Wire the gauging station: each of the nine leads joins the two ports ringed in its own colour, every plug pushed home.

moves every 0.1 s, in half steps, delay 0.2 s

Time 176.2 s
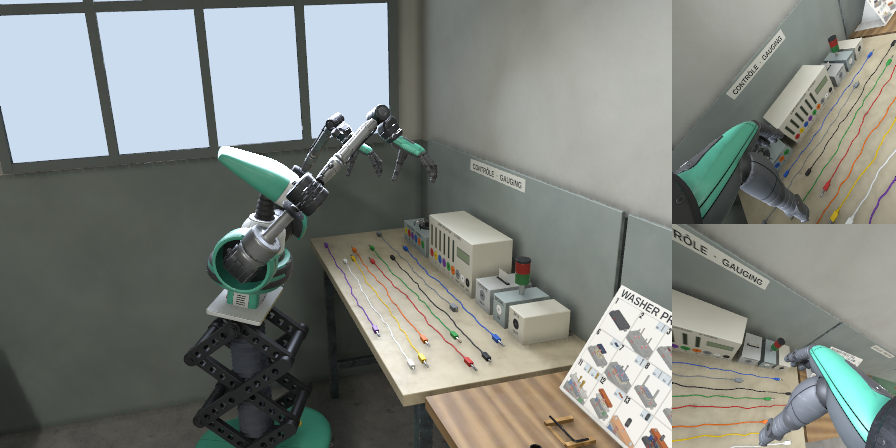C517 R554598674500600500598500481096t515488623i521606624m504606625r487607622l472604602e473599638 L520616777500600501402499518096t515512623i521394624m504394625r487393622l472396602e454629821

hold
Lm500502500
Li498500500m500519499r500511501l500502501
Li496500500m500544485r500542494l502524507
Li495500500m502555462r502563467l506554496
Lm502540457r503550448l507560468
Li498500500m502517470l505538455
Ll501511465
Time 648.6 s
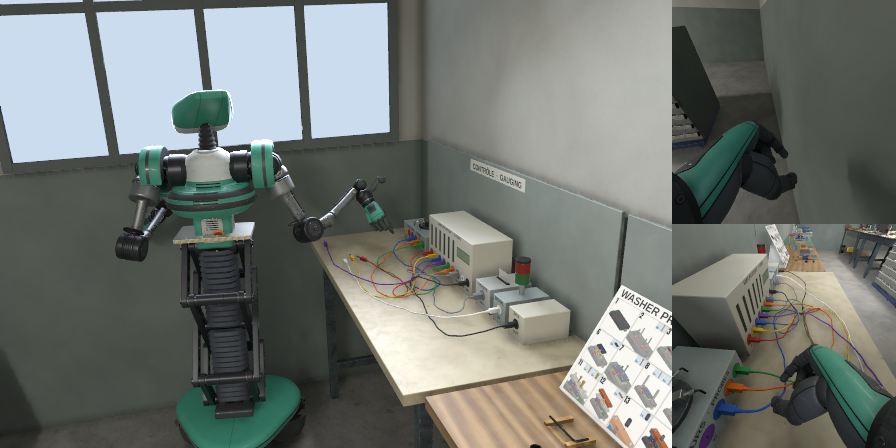C517 R548683808557582510503510401012t515528624i515567626m506542573r490540565l479539560e463669771 L281687833483581557595499531013t515473625i515434625m506457574r490460566l478461560e306664730

Rm500501501e487508516
Re475514532
R500500500e469516543
Re475510535
hold
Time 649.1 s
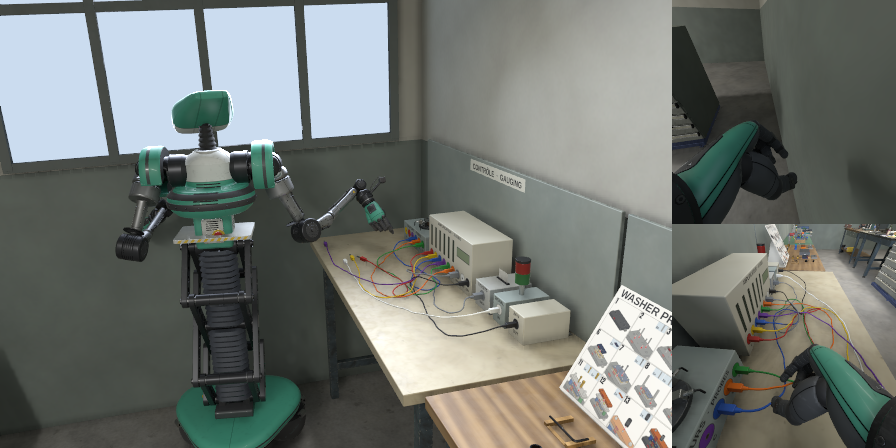C517 R548683808557582510503511401012t515528624i515567626m506543574r490540566l479539560e459671777 L281687833483581557595499531013t515473625i515434625m506457574r490460566l478461560e306664730

hold
hold
R489502491499492498500t500499501i500501500
R479504481499482498500
R476506478499470498500t500499500
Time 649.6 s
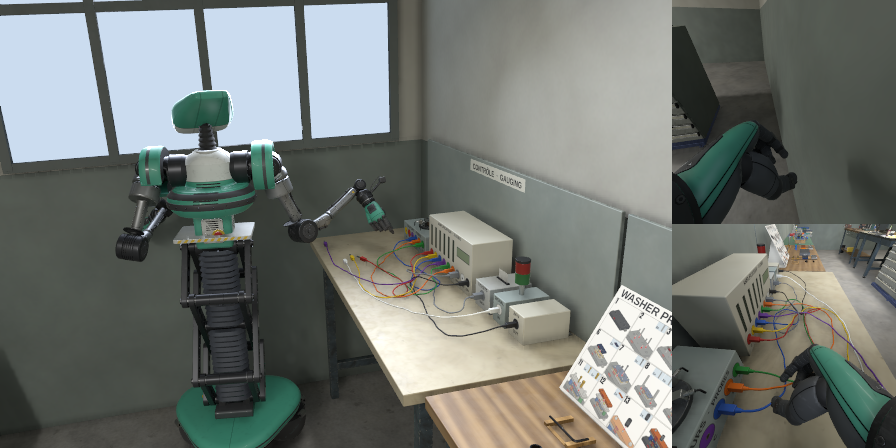C517 R547683807557582511504510401013t515527624i515567626m506543574r490540566l479539560e457672778 L281687833483581557595499531013t515473625i515434625m506457574r490460566l478461560e306664730

R482506479500464497500
R484504482500462497500
R487504485502460499500
R490504488500460497500e469494434
R490504488500460497500e474490433
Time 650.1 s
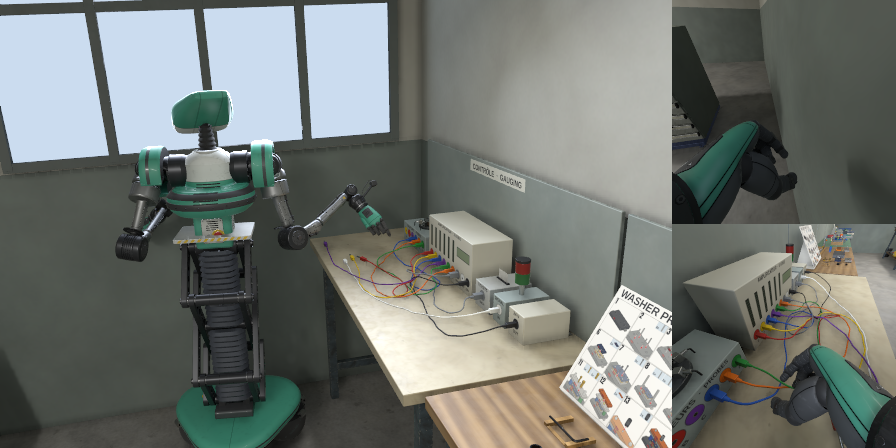C517 R542685803552581528535510407014t515526624i515568626m506543574r490540566l479539560e447674762 L281687833483581557595499531013t515473625i515434625m506457574r490460566l478461560e306664730

R490502485499462498500e473486436
R491502484499462498500e473482438
R493502485500460497500e473478438
R491504487500460497500e476476439
R491504487500462497500e480472440
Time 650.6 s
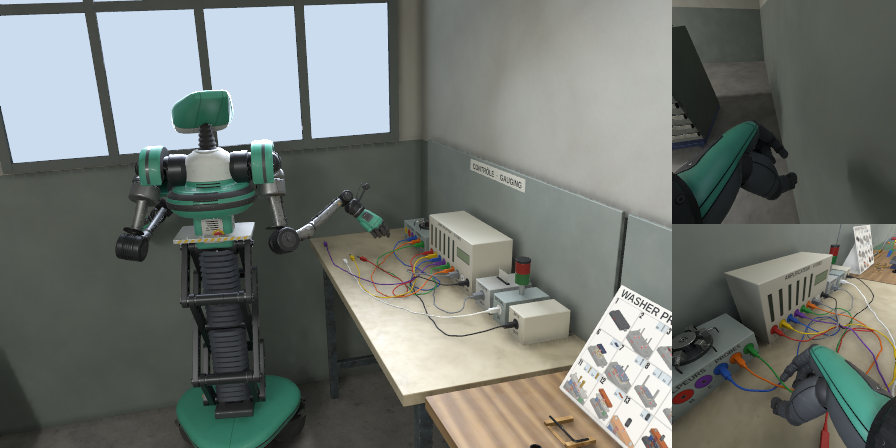C517 R540686800541580543565508424014t515526624i515568626m506543574r490540566l479539560e440670746 L281687833483581557595499531013t515473625i515434625m506457574r490460566l478461560e306664730

R491504487500462497500e493458427
R492504488500460497500e503444418
R492504488499460498500e505442427
R492504488499460498500e501446441
R492502488500462497500e501450449
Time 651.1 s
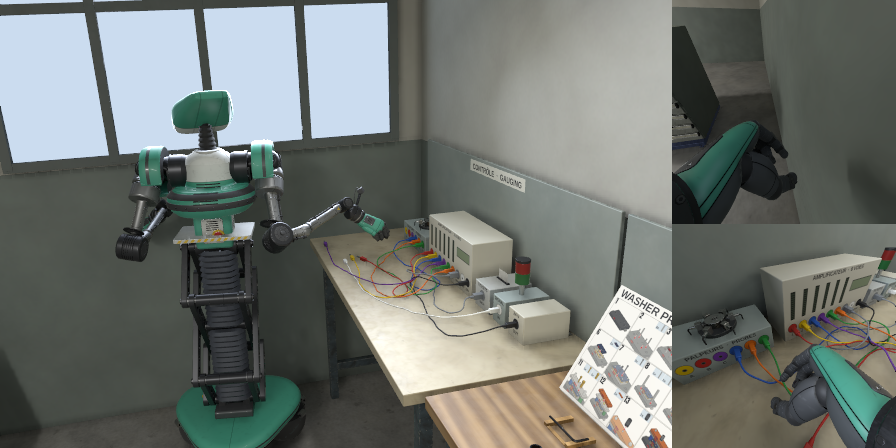C517 R537687798525580555587506452014t515526624i515568626m506543574r490540566l479539560e438659728 L281687833483581557595499531013t515473625i515434625m506457574r490460566l478461560e306664731

R492504488502462499500e502456456
R491504489500460500500
R492504491499460498500e515448463
R492506491500460497500e512458474
R492506491502462499500e508474485
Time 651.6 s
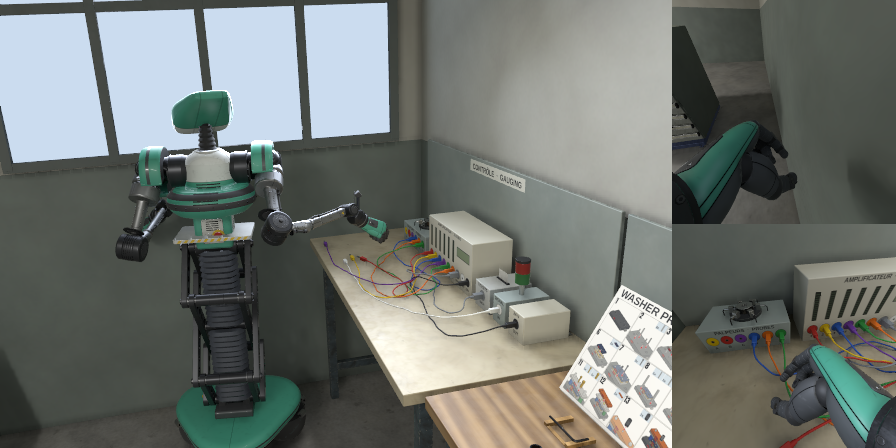C517 R534688795505580559599504485014t515526624i515568626m506543574r490540566l479539560e440646716 L281687833483581557595499531013t515473625i515434625m506457574r490460566l478461560e306664731

R492504491500462497500e508488493
R492504491500462497500e507502502
R493504492500460497500e506514510
R492504494499460498500e510520515
R490504495499460498500e518512511
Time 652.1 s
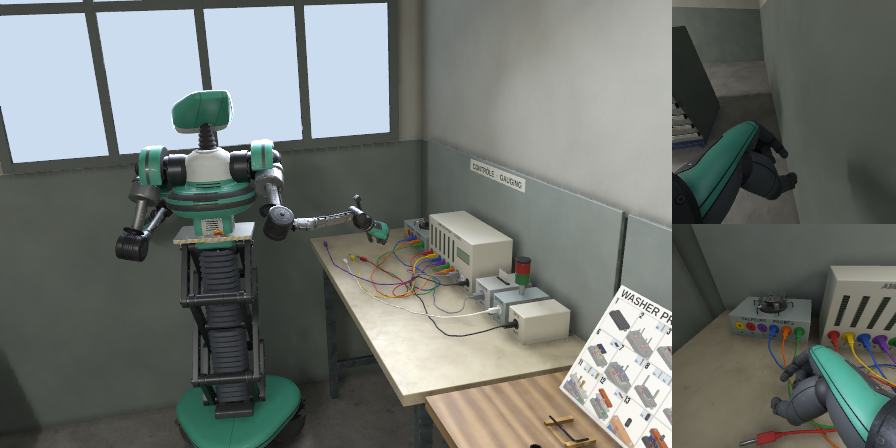C517 R531690792487580558598503519014t515526624i515568626m506543574r490540566l479539560e442644715 L281687833483581557595499531013t515473625i515434625m506457574r490460566l478461560e306664730

R490506495500460497500e523504509
R492506494500460497500
R492506494500460497500
R490510495499460498500
R488512495499460498500
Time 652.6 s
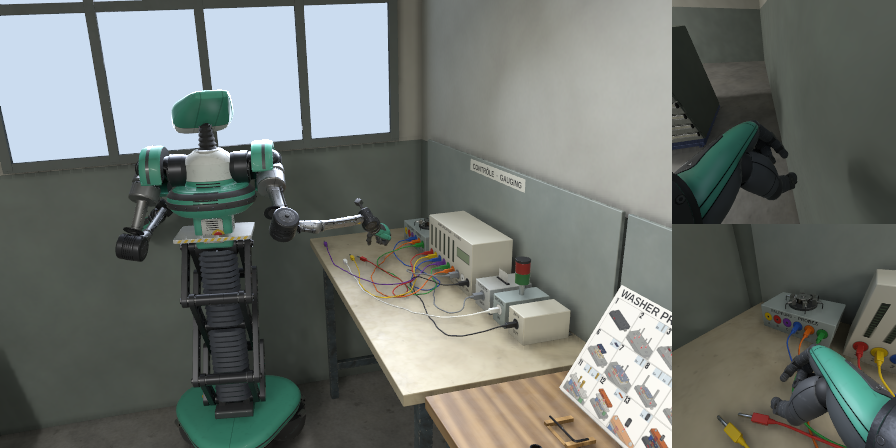C517 R528691790469581549585501552014t515526624i515568626m506543574r490540566l479539560e448645718 L281687833483581557595499531013t515473625i515434625m506457574r490460566l478461560e306664730

R486516493500462497500
R479528494500470497500
R475538495499480498500
R476538500
R486532502500496500500
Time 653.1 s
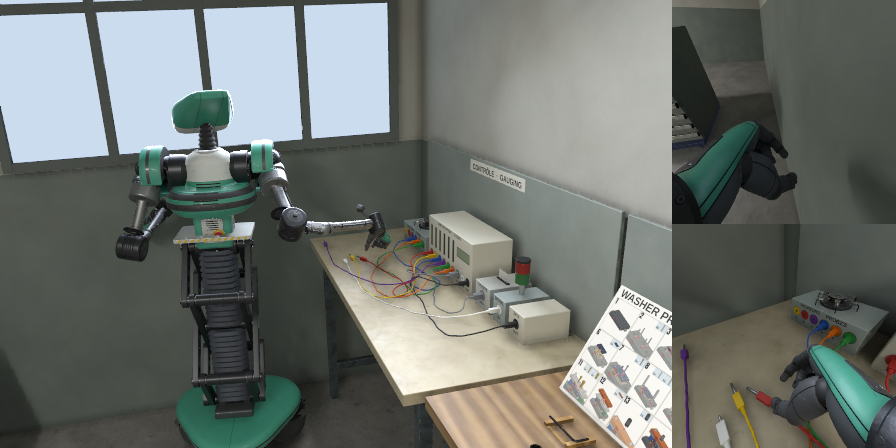C517 R524696789458582539568500574014t515526624i515568626m506543574r490540566l479539560e453646720 L281687833483581557595499531013t515473625i515434625m506457574r490460566l478461560e306664730

R494518502
hold
hold
hold
R497504505500510500500
R494510511500520500500
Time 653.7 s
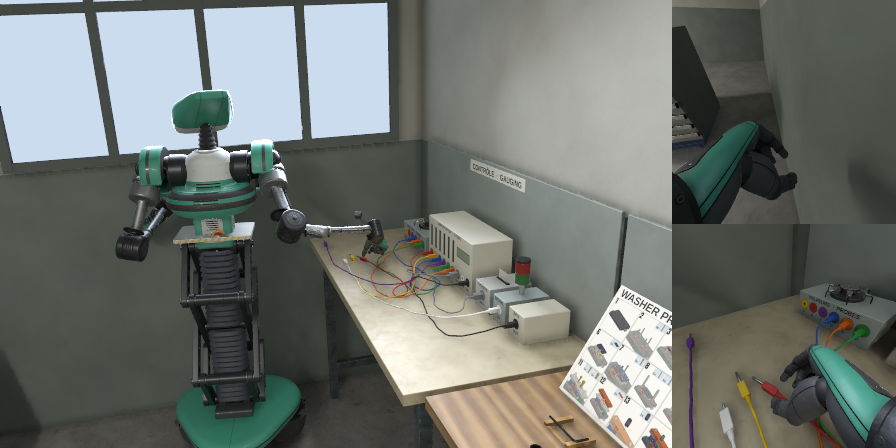C517 R521702789456582537565500576014t515526624i515568626m506543574r490540566l479539560e452648722 L281687833483581557595499531013t515473625i515434625m506457574r490460566l478461560e306664730

R491514511500528500500
R491514511500530500500
R491518511500526500500
R492522512500520500500
R494522511
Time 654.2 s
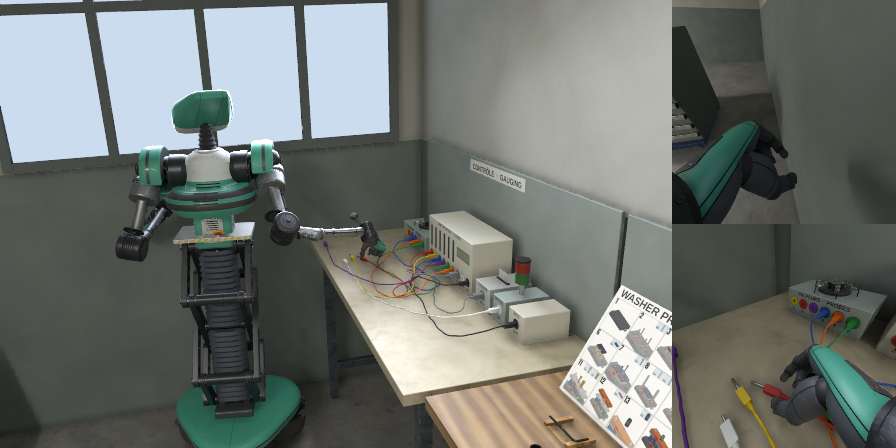C517 R520705792464582545579500561014t515526624i515568626m506543574r490540566l479539560e443651721 L281687833483581557595499531013t515473625i515434625m506457574r490460566l478461560e306664730

R495518507500504500500
hold
hold
R498500501
hold
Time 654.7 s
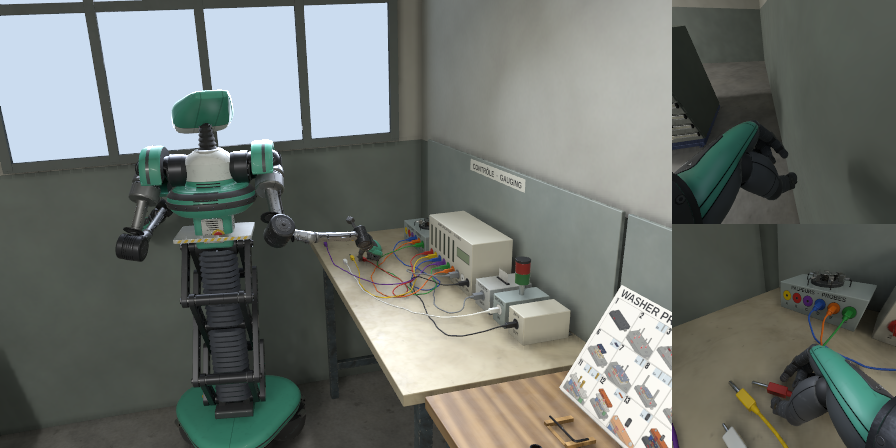C517 R519709793468582548583500556014t515526624i515568626m506543574r490540566l479539560e441652722 L281687833483581557595499531013t515473625i515434625m506457574r490460566l478461560e306664730

hold
R500500500
Rt500505500i500494500
hold
Ri501493499
Rt500504500i501493499
Rt500504500i501494500
Rt500504500
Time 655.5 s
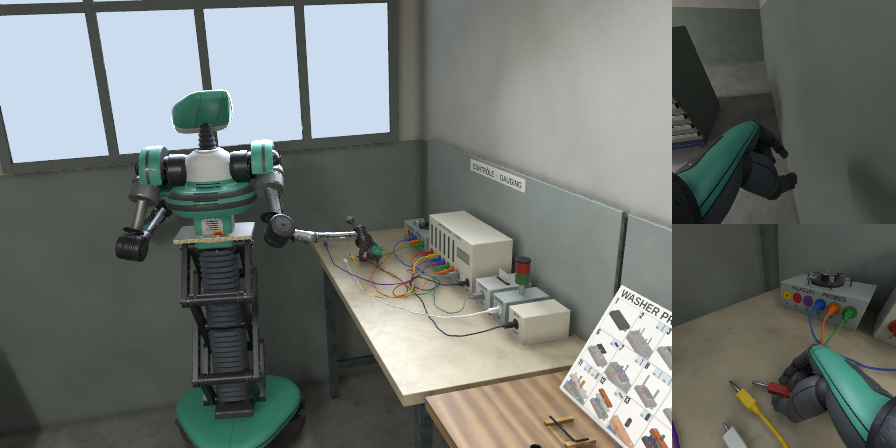C517 R519709793468582547583500556006t515531624i516561625m506543574r490540566l479539560e441652722 L281687833483581557595499531013t515473625i515434625m506457574r490460566l478461560e306664730

Rt500505499i500495499
Rt501516495i502485494m500500497r500500498l500500498
Rt501521493i503480492r500500497l501500497
Rt501514496i502488496m500500497
Ri502488496m500500497r500500497l501501497
Rt501513496m500500497r500500497
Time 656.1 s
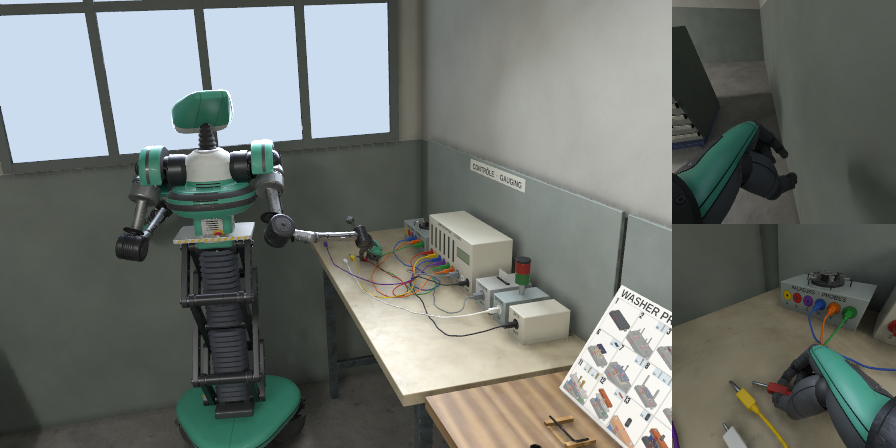C517 R519709793468582547583500556002t515534625i516557625m506543572r490540563l479539557e441652722 L281687833483581557595499531013t515473625i515434625m506457574r490460566l478461560e306664730

Rm500500497l500500498
Rm500500497r500500497l500500498
hold
R500492500m500500497r500501497l500501498
R500476500
R500456500500504500500m500500497l500501498
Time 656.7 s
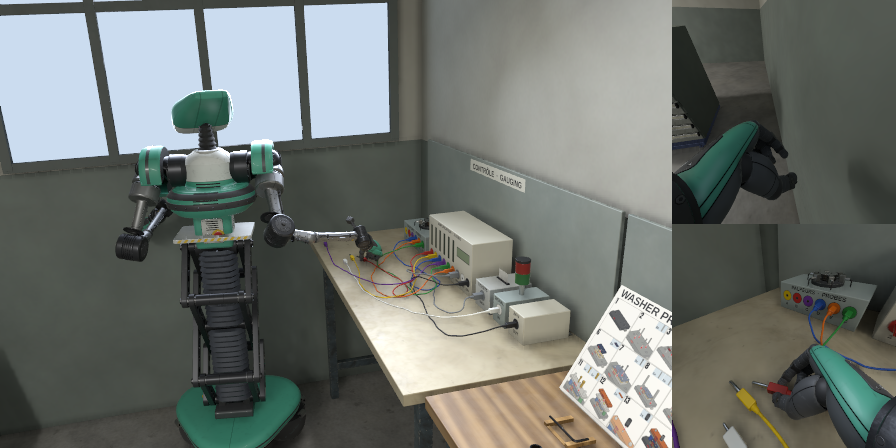C517 R519709793468582547583500556002t515534625i516557626m507544566r491540558l479540553e441652721 L281687833483581557595499531013t515473625i515434625m506457574r490460566l478461560e306664730

R500440500500512500500m500501498r499501499
R501440504500522500500e485466471
R505454512500532500500e492460470
R509470519500536500500m500500499r500502499e494470478
R512480524500536500500e495488491
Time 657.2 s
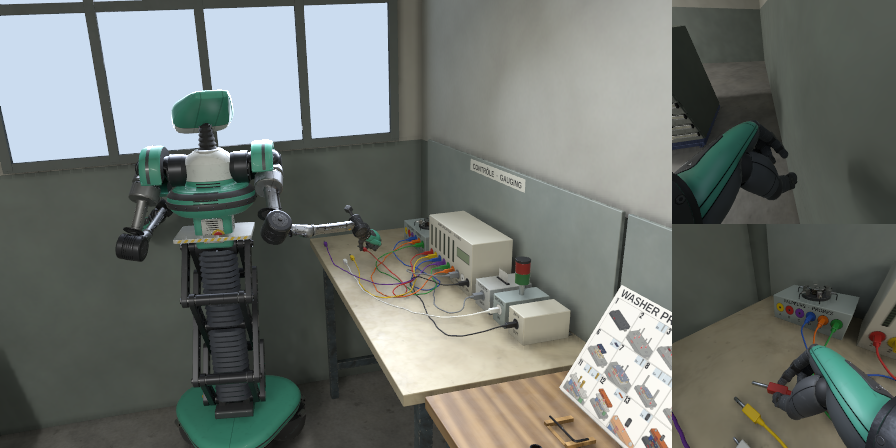C517 R520696795475582551590500543002t515534625i516557626m507545563r490542556l478541551e439645716 L281687833483581557595499531013t515473625i515434625m506457574r490460566l478461560e306664730

R514486528500538500500e497502500
R515486529500538500500e495516510
R515488529503538500500e491534523
R515490529502538499500e489544533
R515492529500538500500e491550539
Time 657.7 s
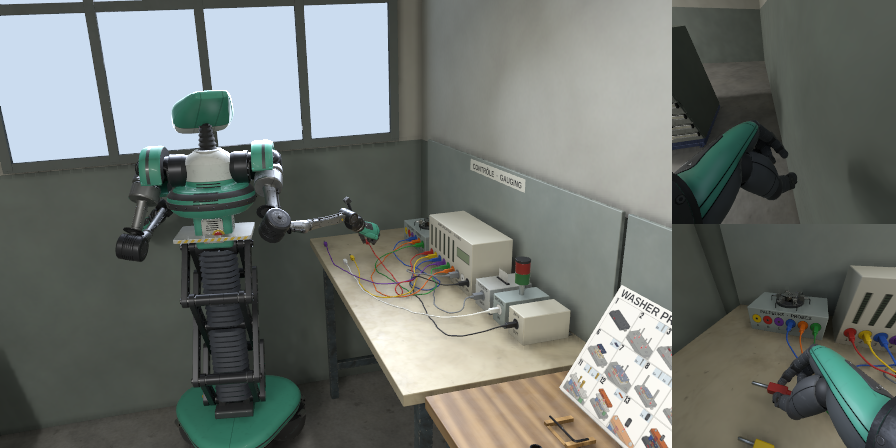C517 R524692802494582557599500512002t515534625i516558626m507545563r490543556l478541551e437647717 L281687833483581557595499531013t515473625i515434625m506457574r490460566l478461560e306664730

R516492531500538500500t502514496i503486495l500501500e498550544
R516492531500538500500t502517495i503483494e505546546
R516492531500538500500t502514496i502486495e508546552
R518492530500538500500t501513496i501487495e505552564
R516494531500538500500t502515495i502484494e511548567
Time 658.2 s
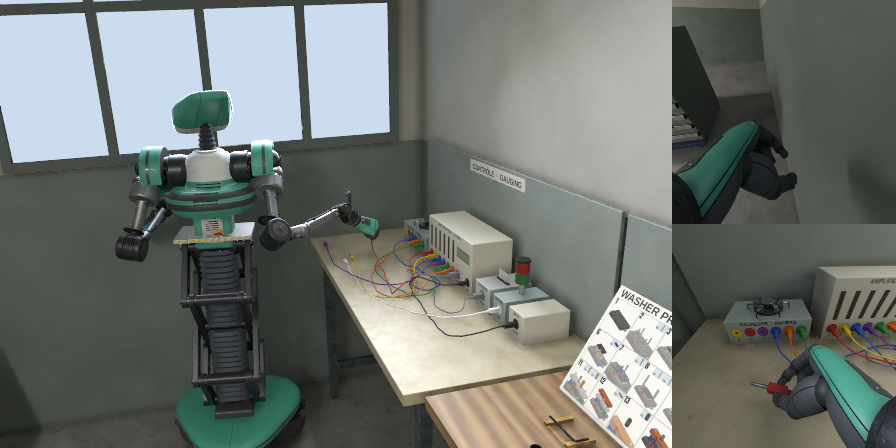C517 R529690809513581556598499478002t515534625i516558626m507545563r490543556l478542551e437659728 L281687833483581557595499531013t515473625i515434625m506457574r490460566l478461560e306664730

R517492532499538498500t502518494i503482493e518540567
R517492532499538498500t502516495i503484494e520536570
R517494532498538501500t502518494i503482493e520536578
R517494532498538501500t503515495i503484494e521532580
R517492532500538500500t502513496i502487495e522526581
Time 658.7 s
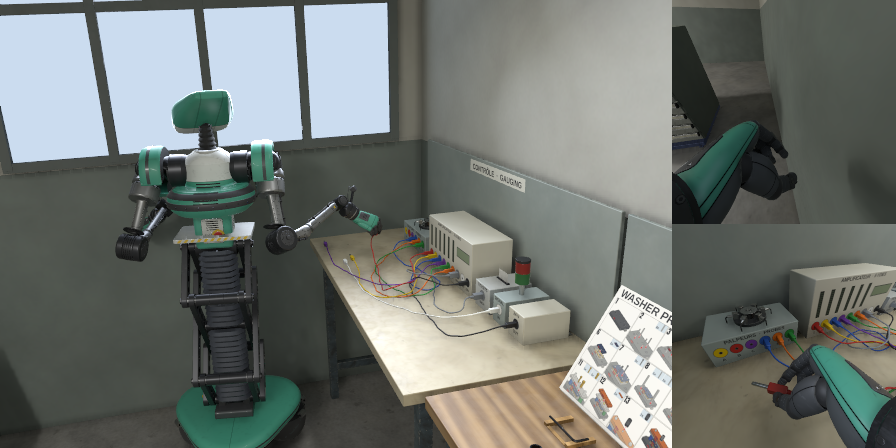C517 R534688817532581549584499446002t515534625i516558626m507545563r490543556l478542551e441670746 L281687833483581557595499531013t515473625i515434625m506457574r490460566l478461560e306664730

R517492532499538498500e524520580
R516494534500538500500e527514583
R517496532500538500500
R519498531500538500500
R522500531498538501500
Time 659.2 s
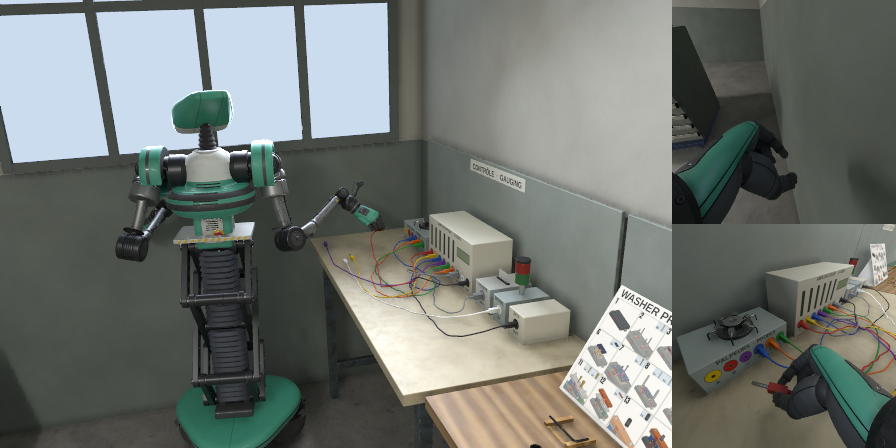C517 R539686825546581536561500421002t515534625i516558626m507545563r490543556l478542551e447674767 L281687833483581557595499531013t515473625i515434625m506457574r490460566l478461560e306664730

R522504531498536501500
R523508530500536500500
R528514529500536500500
R535522531500536500500
R539532527500526500500
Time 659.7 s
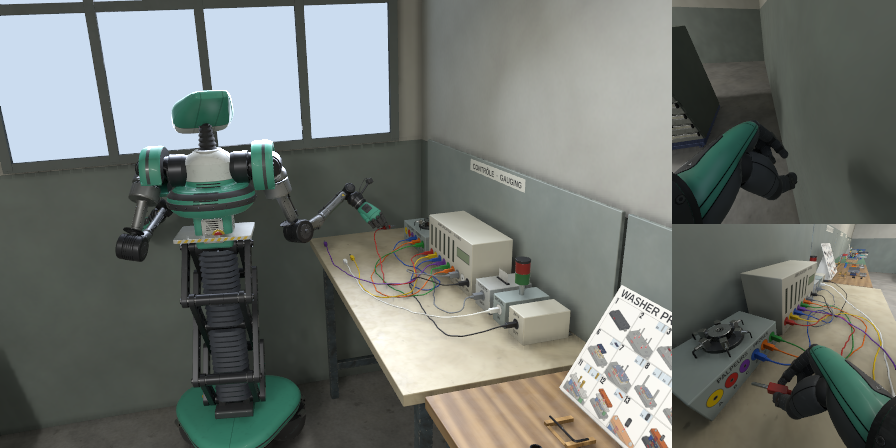C517 R545688832555581518532499405002t515534625i516558626m507545563r490543556l478542551e454672788 L281687833483581557595499531013t515473625i515434625m506457574r490460566l478461560e306664730

R540542521500512500500t503515495i503484494
R535540512t503518494i503482493
R524532506t504520493i504480492
R514518501t504523491i504477490
Rt503520492i502479491
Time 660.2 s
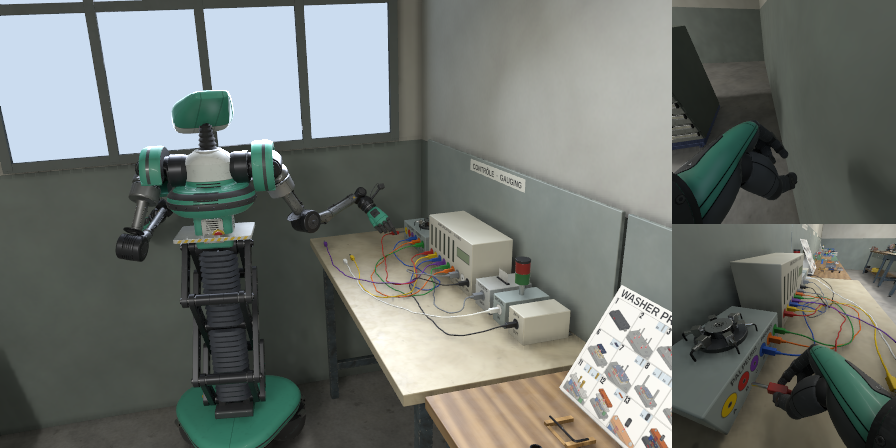C517 R554696837557581511521499402002t515534625i516558626m507545563r490543556l478542551e460667797 L281687833483581557595499531013t515473625i515434625m506457574r490460566l478461560e306664730

Rt504512496i498486494m500501500
Rt505511497
Rt507510497i495486494
R500500500t507510497i499489496
Rt505510497i501491497
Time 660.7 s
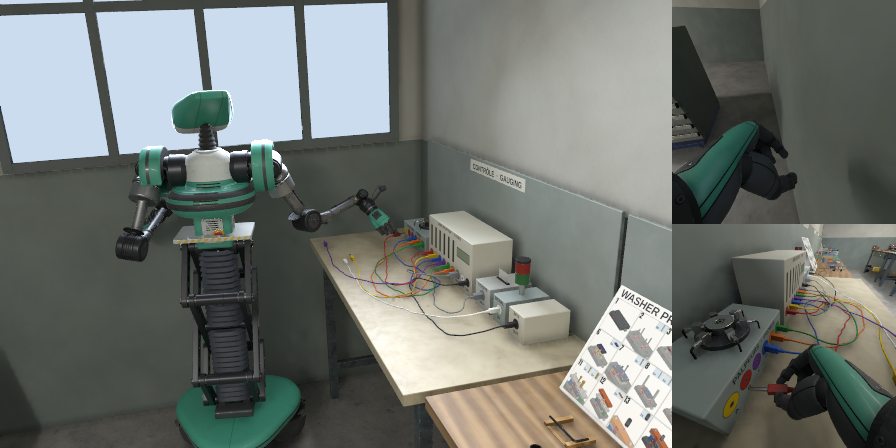C517 R555698837557581512521499402002t515534625i517557626m507546562r490543556l478542551e461666798 L281687833483581557595499531013t515473625i515434625m506457574r490460566l478461560e306664730

Rt502509498i501492498
Rt501508498i501492498m500499501r500499501l500499500
Rt500507498m500499502l501499501
Rr500499501
Ri501492497m500500502r500500501l501500501
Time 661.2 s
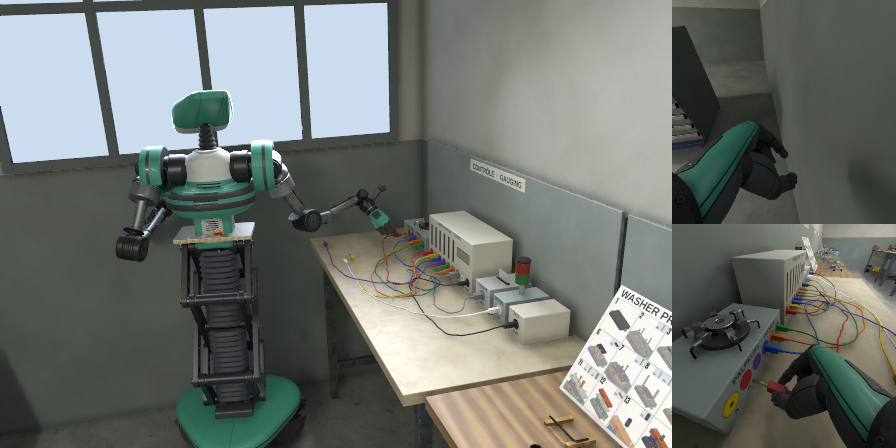C517 R555698837557581512521499402002t517534625i516559626m507545563r490543556l478541551e461666798 L281687833483581557595499531013t515473625i515434625m506457574r490460566l478461560e306664730

Rt502510497i502489496
Rt502513496i502487495m500500499
Rr500500499l500500499
hold
Rr499501499
hold
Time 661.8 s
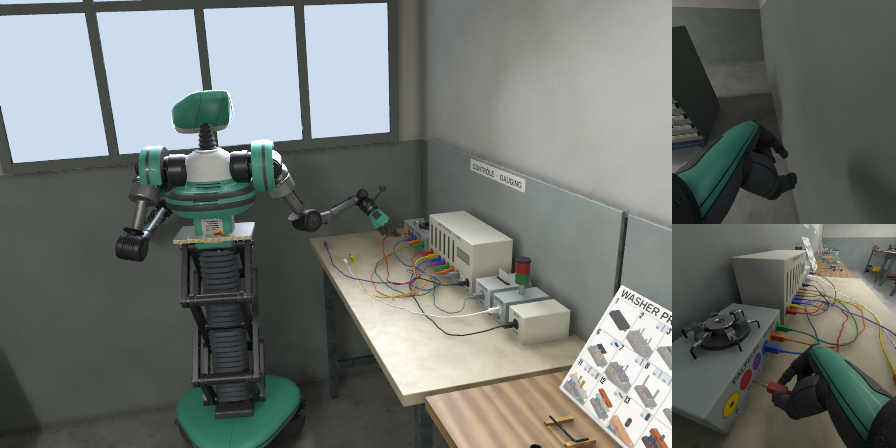C517 R555698837557581512521499402002t516534624i516558626m507545564r490543556l478541551e461666798 L281687833483581557595499531013t515473625i515434625m506457574r490460566l478461560e306664730

hold
R502498499500496500500
R504498499500492500500
R508498501500492500500
R513500502
R513500502
R510498502e513492500
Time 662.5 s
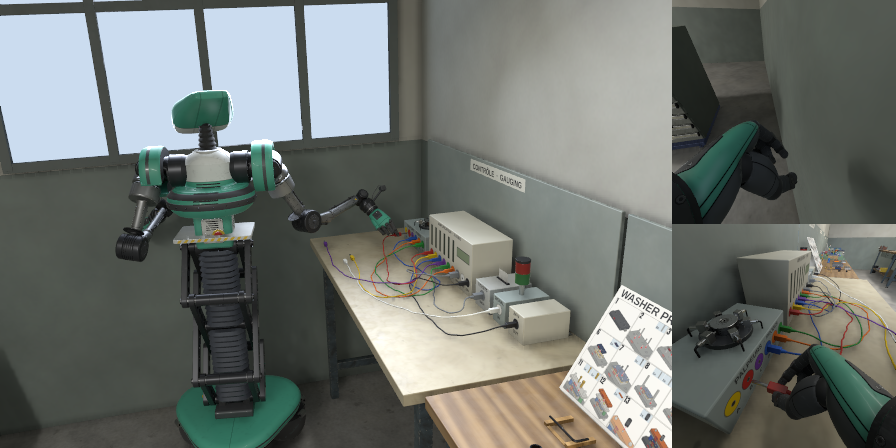C517 R557698837557581514525499403002t516534624i516558626m507545564r489543556l478541551e461666797 L281687833483581557595499531013t515473625i515434625m506457574r490460566l478461560e306664730

R510498502e513492500
R511498501t500512496m500501499r500500499e511494504
R507500502
hold
hold
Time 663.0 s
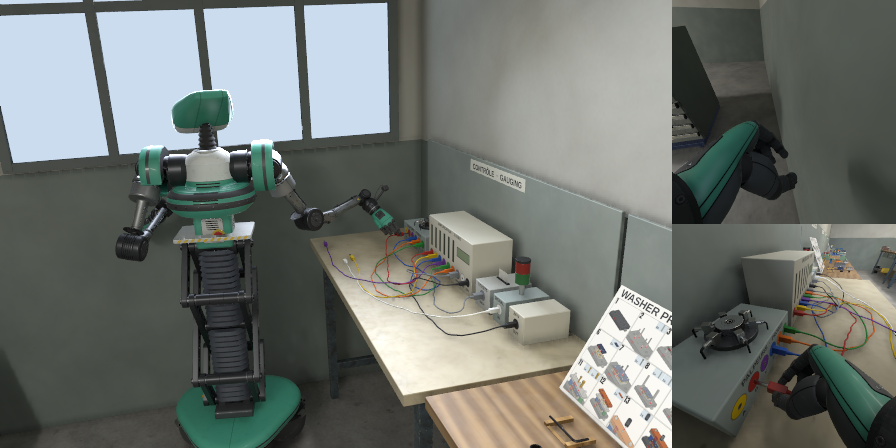C517 R559698837557581514525499403002t516534624i516558626m507545563r490543556l478541551e464665797 L281687833483581557595499531013t515473625i515434625m506457574r490460566l478461560e306664730

hold
hold
R507500502
R513500502
R515498503
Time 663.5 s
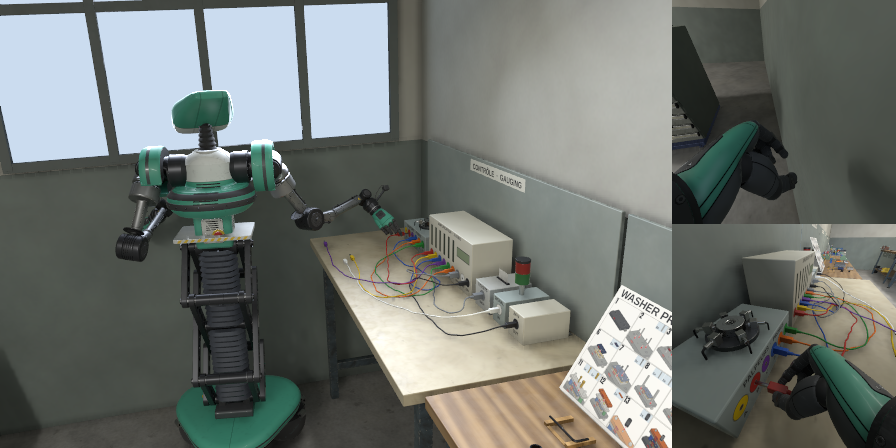C517 R560698837557581514525499403002t516534624i516558626m507546563r490543556l478541551e464665798 L281687833483581557595499531013t515473625i515434625m506457574r490460566l478461560e306664730

R514498504
Rt502514496i503484494
R507500502t503517495i504481493
Rt503520493i504479491
Rt503522492i503476490
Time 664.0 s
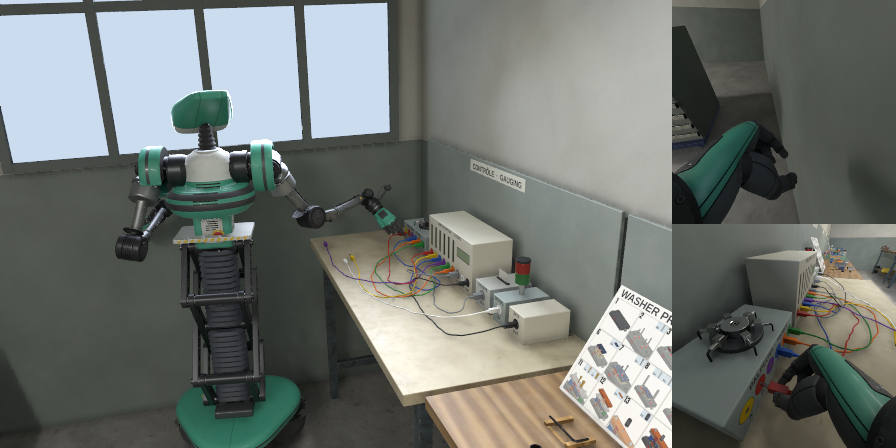C517 R562698838556581514525499403002t515534624i516558626m507546563r490543556l478541551e466663799 L281687833483581557595498531013t515473625i515434625m506457574r490460566l478461560e306664730

Rt503528488i502471485
R507500505503504500500t505542477i505459474m500499501r500500501
R508500506504508502500t506544475i508458472m500499500
R512498508507510502500t506537481i507464479r500500499l500501500
R516500510510512502500t508539478i509460474m500500499
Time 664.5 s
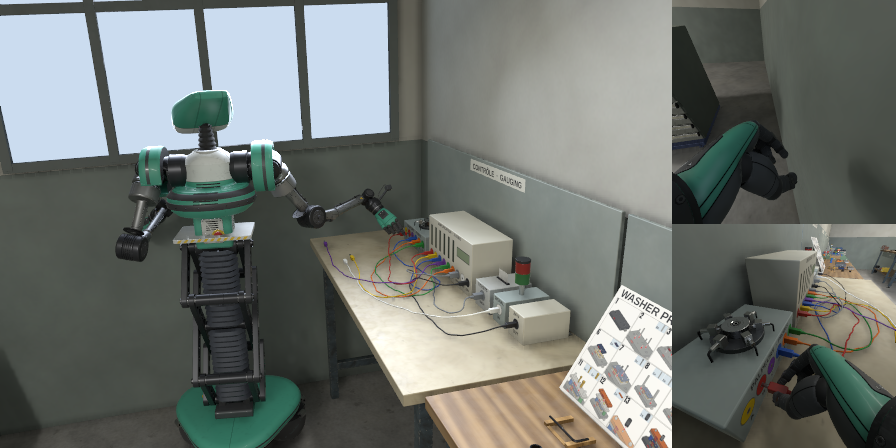C517 R563698838556581514523500403001t514535624i516557626m507545563r490543556l478541551e466662800 L281687833483581557595499531013t515473625i515434625m506457574r490460566l478461560e306664730

R515500508508510501500t509542475i510456470
Rt510544473i511455468
Rt510542474i511453467
Rt510540475i512452466
Rt510539476i512451466
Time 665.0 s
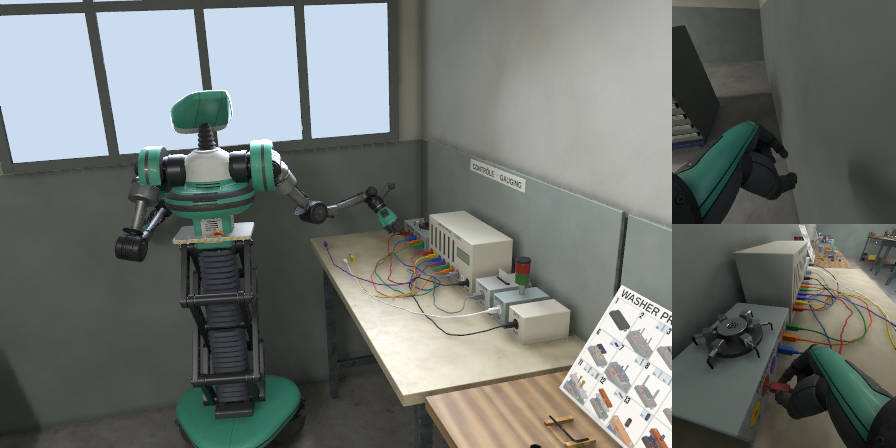C517 R564698839557581514516506401000t513539623i515561626m507545562r490543555l478542551e468660804 L281688833483581557595498531013t515473625i515434625m506457574r490460566l478461560e306664730

R511500504
R514498507500498500500
R514498507
hold
Rt510537477
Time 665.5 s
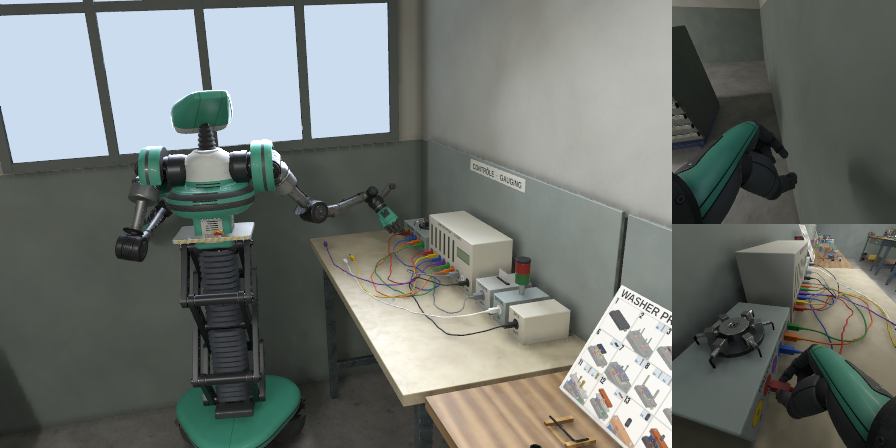C517 R565698840556582514516506401000t513540622i515562626m507545562r490543555l478542551e469659804 L281688833483581557595498531013t515473625i515434625m506457574r490460566l478461560e306664730

hold
R508498503
R514498507502500499500
R518498511502502499500
R516498510502502499500t510536478i513449465
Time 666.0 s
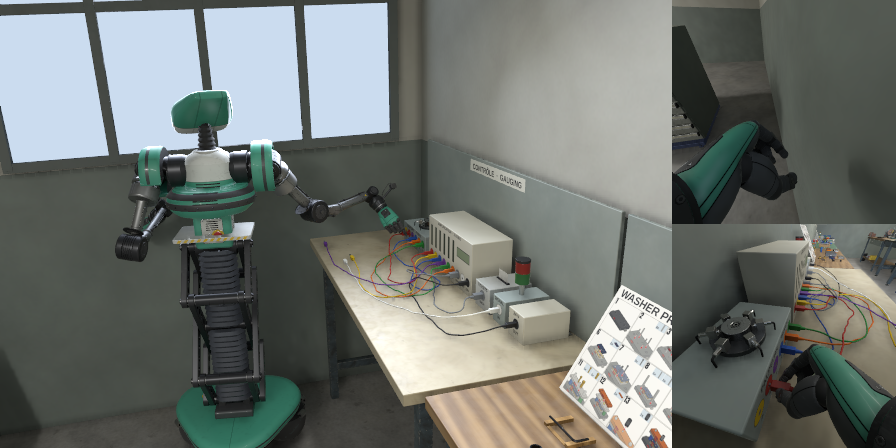C517 R565698840556582514516506401000t514541622i515562626m507545562r490543555l478542551e469659804 L281688833483581557595498531013t515473625i515434625m506457574r490460566l478461560e306664730

hold
Rt510534480i513447464
R512498505502498499500
Rt508528485i510454474
R510498502t503511496i503480494
R508498501t500499500i500501500
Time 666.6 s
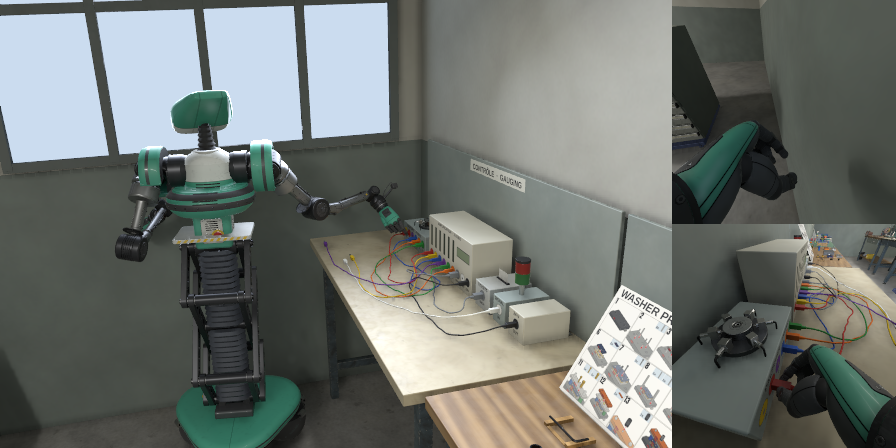C517 R566698841556582513514506401000t513543622i515564626m507545562r490543555l478542551e470657806 L281688833483581557595498531013t515473625i515434625m506457574r490460566l478461560e306664730

R506500498
R503500495t501499500i500502500
R496502493t501499500i500502500
R495500491t502495500i500504500m500500501r500500501l500500501
R488492492t502490501i500502500m500499506r500498504l501498503
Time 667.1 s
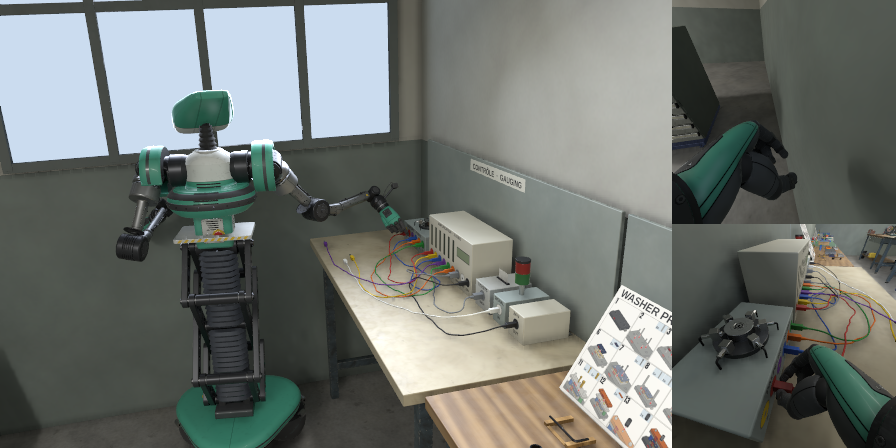C517 R567698840557581514515507401002t513538623i515567626m507545562r490543555l478542551e470658805 L281687833483581557595499531013t515473625i515434625m506457574r490460566l478461560e306664731

R479482491t502489501i500499499r500497505l501498506
R462472493t501492501m499500506r500498506l500499503
R448466492t500497501m499500502l501498503
R433462492i500499500m500500502l501499503
R425462493t500501500m500500502r500500502l501499503
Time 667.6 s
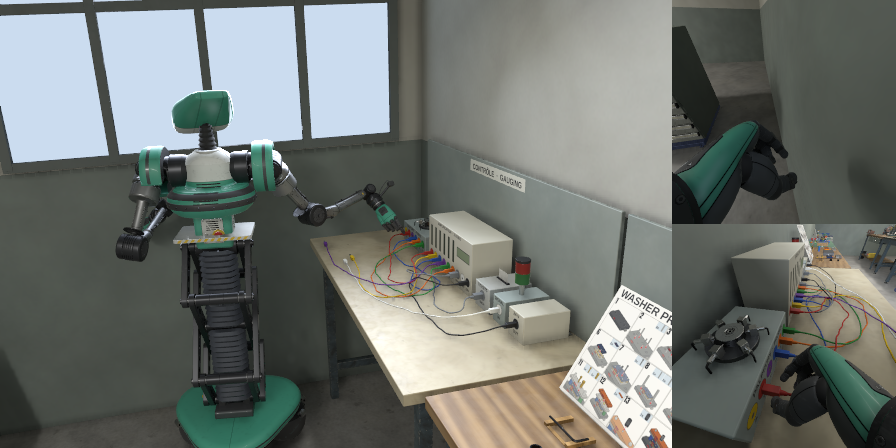C517 R559692838557581514515507401014t515526624i515567625m506544569r490540562l478540556e464663801 L281687833483581557595499531013t515473625i515434625m506457574r490460566l478461560e306664731

R425466493t500501500r500500502
R434472497m500500502r500500502l500500502
R448478498m500500502r500500502l500500501e460514503
R459484498m500500502e466510506
R476490500m500500502
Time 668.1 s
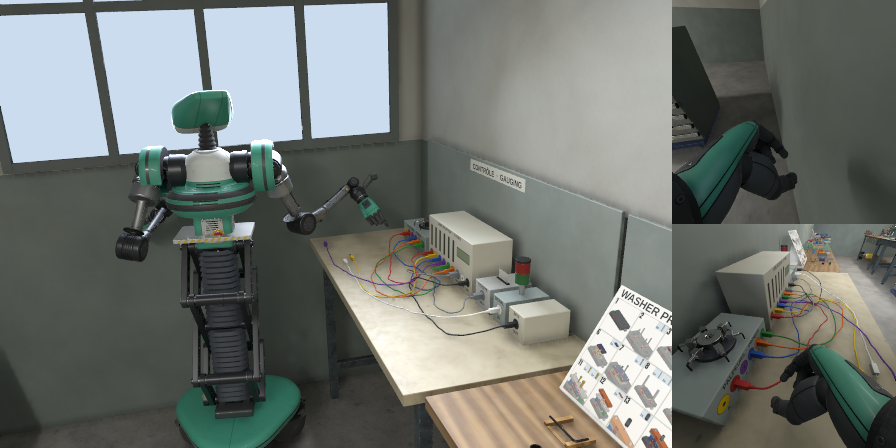C517 R542684837557581514515507401013t515527624i515567625m506543572r490540565l478539560e453669798 L281687833483581557595499531013t515473625i515434625m506457574r490460566l478461560e306664731

Rm500500502
R500498500
hold
R500500500
B499499492
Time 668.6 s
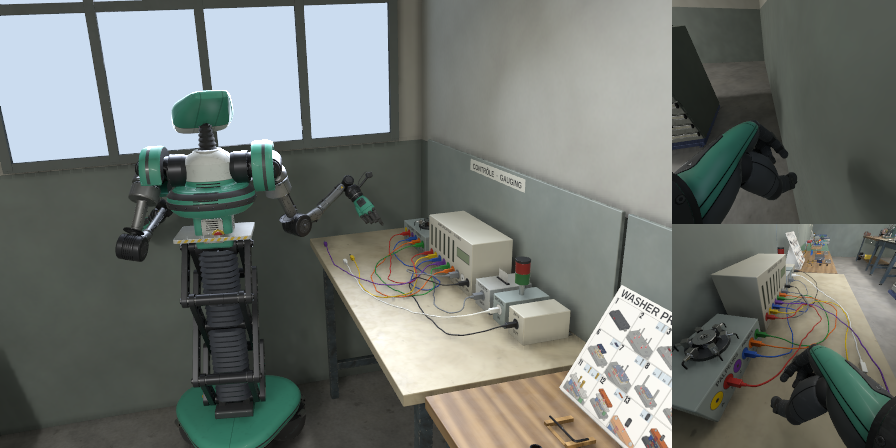C517 R539683836557581514515507401013t515527624i515567625m507543574r490540566l478539560e451670798 L281687833483581557595499531013t515473625i515434625m506457574r490460566l478461560e306664730

B496499478
B493498461
B490497447
B488495436
B487495429
